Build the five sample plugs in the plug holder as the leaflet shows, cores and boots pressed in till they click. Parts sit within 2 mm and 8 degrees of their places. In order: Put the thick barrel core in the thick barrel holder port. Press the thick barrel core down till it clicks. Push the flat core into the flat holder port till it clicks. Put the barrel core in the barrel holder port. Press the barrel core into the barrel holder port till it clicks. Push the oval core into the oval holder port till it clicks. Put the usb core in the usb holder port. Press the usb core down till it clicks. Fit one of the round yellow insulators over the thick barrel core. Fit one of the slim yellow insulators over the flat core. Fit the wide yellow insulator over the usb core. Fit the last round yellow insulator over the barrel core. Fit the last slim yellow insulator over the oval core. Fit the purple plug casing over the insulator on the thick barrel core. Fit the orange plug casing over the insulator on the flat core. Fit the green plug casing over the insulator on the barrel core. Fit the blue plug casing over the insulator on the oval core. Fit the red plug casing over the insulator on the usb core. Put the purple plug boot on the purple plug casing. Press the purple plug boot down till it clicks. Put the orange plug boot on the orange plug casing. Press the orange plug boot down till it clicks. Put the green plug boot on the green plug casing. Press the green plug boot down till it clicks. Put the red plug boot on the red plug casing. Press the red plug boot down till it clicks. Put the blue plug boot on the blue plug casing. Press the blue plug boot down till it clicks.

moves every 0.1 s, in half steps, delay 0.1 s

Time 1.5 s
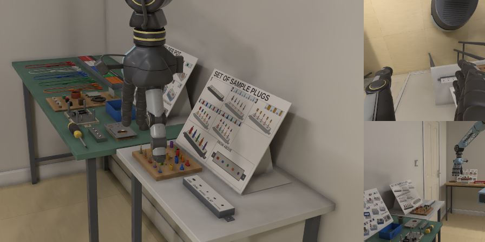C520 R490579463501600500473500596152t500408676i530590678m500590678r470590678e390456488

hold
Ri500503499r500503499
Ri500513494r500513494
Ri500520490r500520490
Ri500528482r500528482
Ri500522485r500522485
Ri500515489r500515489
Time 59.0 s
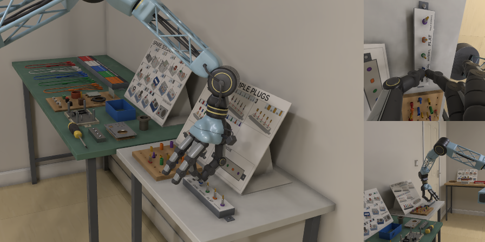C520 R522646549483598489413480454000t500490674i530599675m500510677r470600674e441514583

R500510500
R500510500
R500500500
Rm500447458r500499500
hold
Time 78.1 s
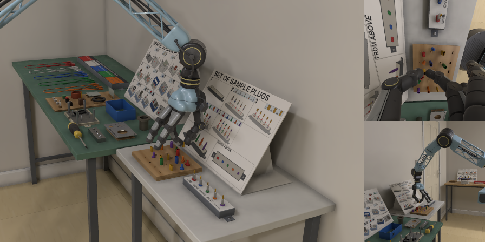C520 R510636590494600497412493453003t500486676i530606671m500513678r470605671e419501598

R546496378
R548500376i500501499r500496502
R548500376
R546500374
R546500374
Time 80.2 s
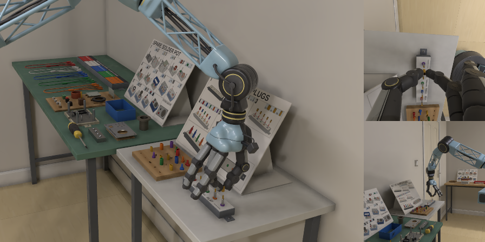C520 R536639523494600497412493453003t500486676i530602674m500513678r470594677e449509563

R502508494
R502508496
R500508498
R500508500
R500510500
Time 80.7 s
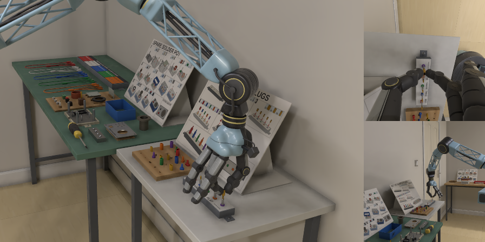C520 R536641522494600497412493453003t500486676i530602674m500513678r470594677e450510562

R500510500
R500512500
R498512500
R498512500
R500512500
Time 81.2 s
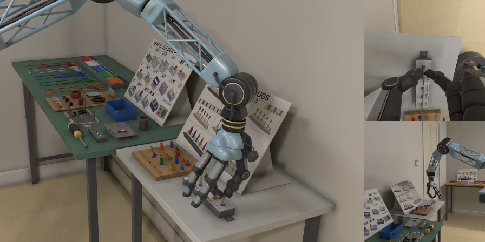C520 R536644522494600497412493453003t500486676i530602674m500513678r470594677e451512562

R500512500
R500512500
R500510500
R500510500
R500510500
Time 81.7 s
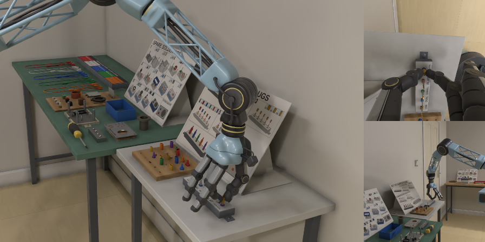C520 R536647522494600497412493453003t500486676i530602674m500513678r470594677e452514562

R500508500
hold
hold
Rt500505498i500504498m500490496
Rt500502499i500501499m500497499
Rt500499500i500501500m500501500
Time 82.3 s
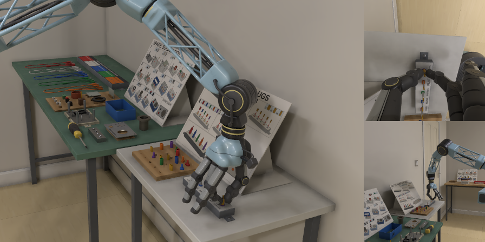C520 R536648522494600497412493453004t500486676i530604673m500513678r470594677e452514562

Ri500499501
Rt500499500m500501500
Rt500499500
Rt500496500i500503498m500503500r500506497
Rt500494500m500505500
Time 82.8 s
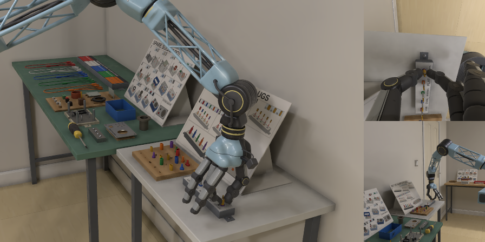C520 R536649522494600497412493453007t500484676i530603673m500515678r470594677e452515562

Rt500496500i500505497m500504500r500506497
Ri500511492m500502500r500515491
R500496500t500499500i500512492r500516490
R500486500i500511491r500516489
R498474504i500508494r500513490
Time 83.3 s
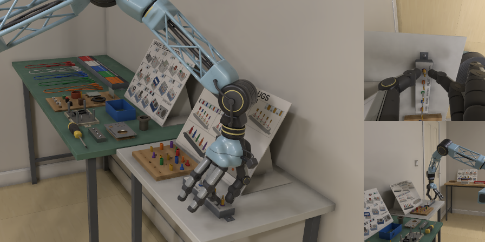C520 R536648522494600497412493453016t500480676i530614666m500519678r470612667e452514562

R488462520i500509493r500510492
R474458542498498500500i500506495
R456470570498492500500r500504497e454462552
R442484596500486500500i500502498e446462562
R432496610500478500500
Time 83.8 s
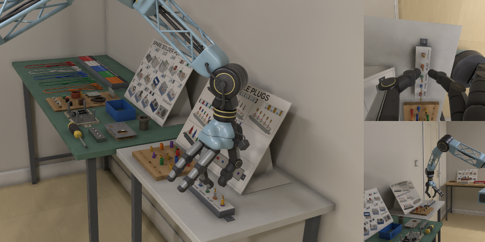C520 R530640533494600496413493450016t500479676i530623658m500519678r470624657e445507568

R428498614500474500500
R426500616500470502500i500503497
R428500618500468502500
R428498618500464502500
R426500616500462502500
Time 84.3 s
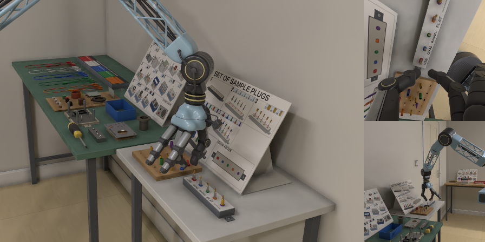C520 R511640562496600495429493430016t500479676i530622659m500519678r470624657e429497582

R428500616500462502500
R428500616500464500500
R428498618502466500500
R428500614500470502500
R438504604500474502500
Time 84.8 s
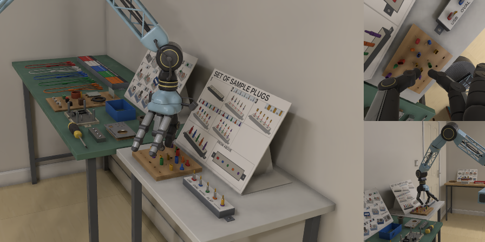C520 R492640592498600494455493411016t500479676i530622659m500519678r470624657e413490593

R446510588500478502500
R464516556502484500500
R482518530502490500500
R494512512
R498504504
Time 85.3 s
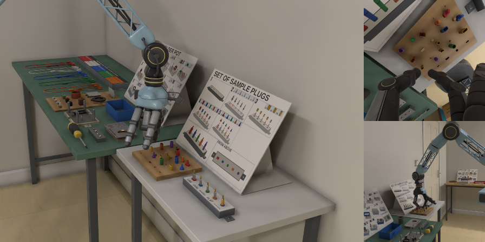C520 R482643609498600493469493405016t500479676i530622659m500519678r470624657e404490600

hold
hold
hold
R500502500
R500510500500498500500
R502522500
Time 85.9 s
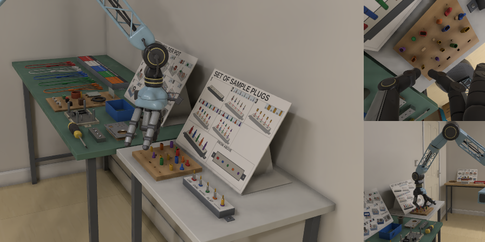C520 R482643609498600494469493405016t500479676i530622659m500519678r470624657e404491600

R502528500500498500500
R500528500
R500522502
R500514500
R500506500
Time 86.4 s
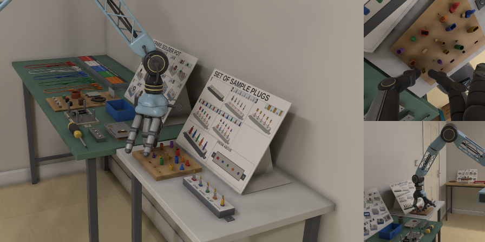C520 R482650609498600493470493405016t500479676i530622659m500519678r470624657e407494601

hold
R500500500
hold
Rt500502500i500502498m500498500
Rt500505500m500495500
hold
Rt500505500m500495500
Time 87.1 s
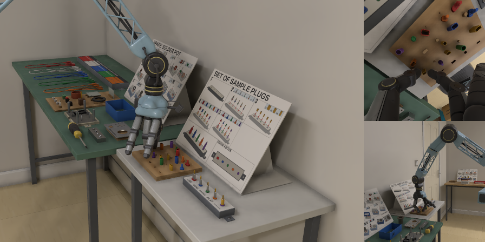C520 R482650609498600493470493405013t500481676i530622660m500517678r470624657e407495602

Rt500505500m500495500
Rt500501500m500499500
Rt500503499i500502498m500495498r500499501
Rt500506497i500499501m500489495r500493506
R500498500t500508496i500495504m500486494
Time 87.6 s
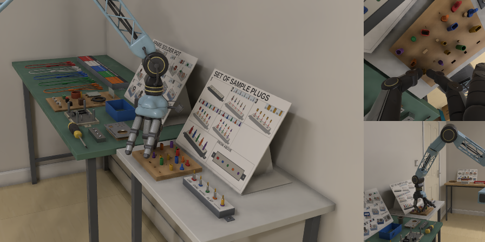C520 R482650609498600493470493405006t500484676i530621660m500514678r470624658e407495602

R500490500i500492506r500492506
R500476500t500508497i500491506r500492506
R500454498i500492506r500492506
R502438494i500492505r500492505
R518438468i500492505r500492505
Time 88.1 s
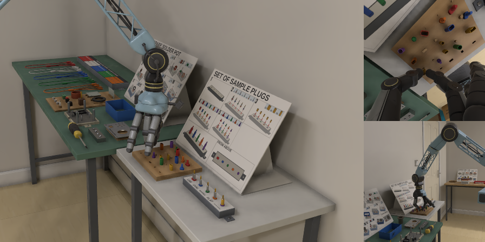C520 R482646609498600494470493405004t500485675i530611668m500513678r470613666e405492600

R538450436i500496503r500492505
R558472406i500495503r500492505
R566488392i500497502r500492505
R568500386i500502499r500494503
R568502384
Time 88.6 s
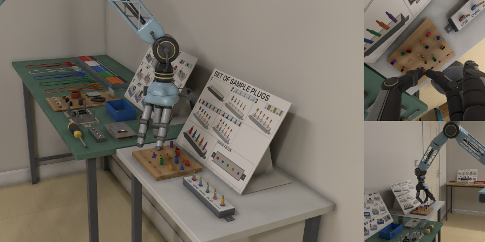C520 R493635592498600494470493405004t500485676i530601675m500513678r470601674e410486590

R568500386
R568498386m500487495r500498501
R568500386
R568500386
R568500388500498500500
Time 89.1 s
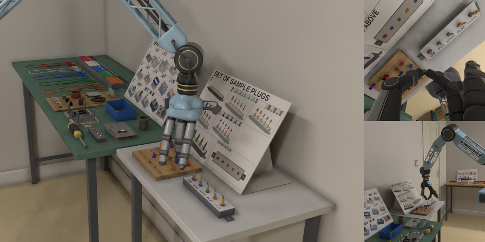C520 R512635560498600493470493405004t500485676i530606672m500513678r470596676e429491574

R566500390
R560502400
R550504414
R536508442
R522512464
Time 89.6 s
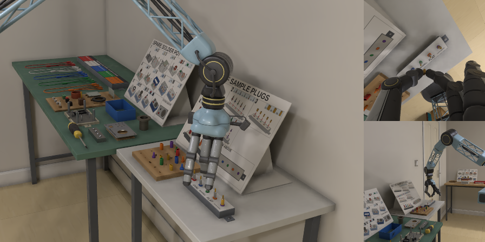C520 R527636536497600494471493404004t500485676i530606672m500513678r470596676e439496563

R510508484
hold
hold
hold
R500502500
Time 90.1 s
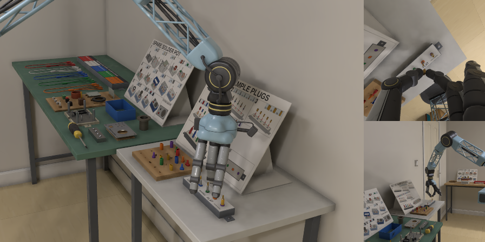C520 R530637531498600493471493404004t500485676i530606672m500513678r470596676e442498560

R502504500
R504508500500502498500
R506510498500504498500
R506510498
R506510498500502500500
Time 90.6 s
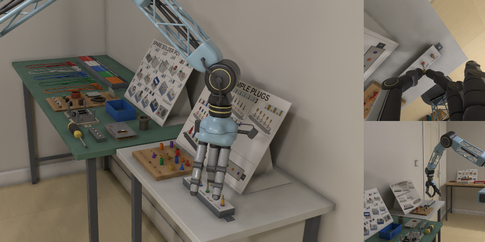C520 R530639531499600493470493405004t500485676i530606672m500513678r470596676e443499560

R504510500
R502508500
R500508500
R500508498
R500510500
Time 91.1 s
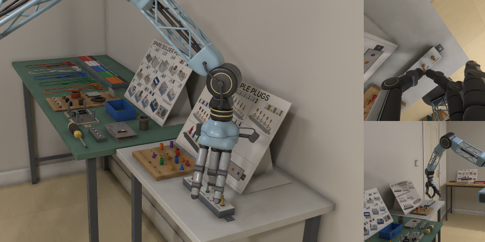C520 R531641531498600493469493405004t500485676i530606672m500513678r470596676e444501560

R500512500
R500512500
R500512500
R500512500
R498512502
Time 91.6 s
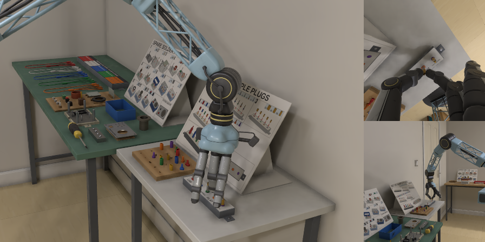C520 R531644531498600493469493405004t500485676i530606672m500513678r470596676e445502560

R500512500
R500512500
R500512500
R500512500
R500510500
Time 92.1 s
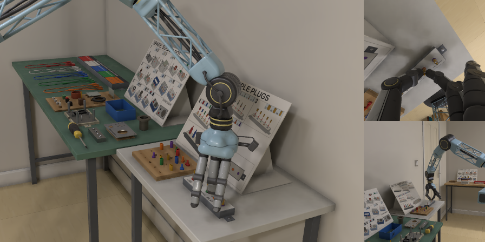C520 R531647531498600493469493405004t500485676i530606672m500513678r470596676e447504560

hold
hold
Rt500507497m500488495r500499500
Rt500503499i500501500m500495498
Rt500499500m500500501r500501500
Rm500501500r500501500
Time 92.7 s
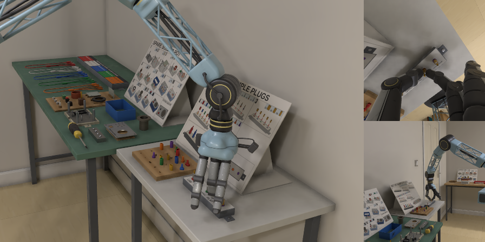C520 R531648531498600493469493405004t500485676i530606671m500513678r470595676e447505560

Rt500499500i500500501
Rt500499500i500498502m500501499
Rt500498500i500498501m500502500
Rt500495500i500503498m500505500r500505497
Rt500495500i500512492r500515491
